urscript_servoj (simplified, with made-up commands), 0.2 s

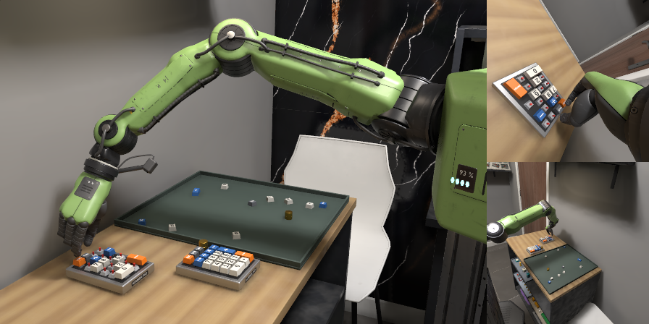R joints -52 125 71 27 85, 546 -530 56, 8 -29 -95, 80 59 -12, 10, tips 15 29 124, 15 65 126, 6 43 74, -10 40 66. Torso joints 560. Base. Camera 830 326 500, -59 -75 -31, -79 62 1
servoj([-0.9082, 2.1856, 1.2409, 0.4777, 1.4782])
rq_move(229)
set_thumb([0.015, 0.029, 0.124])
set_index([0.015, 0.065, 0.126])
set_middle([0.006, 0.043, 0.074])
set_ring([-0.010, 0.040, 0.066])
set_torso([0.560])
set_base([0.000, 0.000, 0.0000])

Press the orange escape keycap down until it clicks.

servoj([-0.9093, 2.1844, 1.2402, 0.4769, 1.4780])
set_thumb([0.015, 0.030, 0.124])
set_index([0.015, 0.064, 0.126])
set_middle([0.006, 0.044, 0.075])
set_base([0.000, 0.000, 0.0002])
